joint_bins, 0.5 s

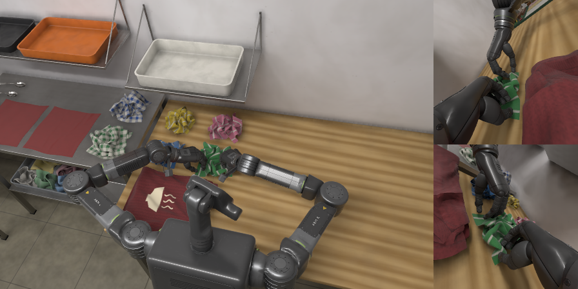R joints 95 26 -82 109 54 -57 41, 525 64 37, 13 15 -98, 65 73 20, 14, tips 15 32 125, 21 61 125, 4 62 125, -12 62 122, -28 64 109. L joints 103 68 -90 117 99 -41 -14, 498 179 37, 11 -18 -98, -52 83 -21, 14, tips 15 -33 124, 21 -62 125, 4 -62 126, -12 -62 122, -28 -64 109. Torso joints 134. Base. Camera -302 -254 1293, 58 24 -78, 27 -96 -10

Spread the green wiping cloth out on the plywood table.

124 128 126 127 124 131 128 37 128 128 128 128 128 128 128 128 128 128 128 128 128 128 128 124 127 126 127 125 132 127 37 128 128 128 128 128 128 128 128 128 128 128 128 128 128 128 128 128 128 128
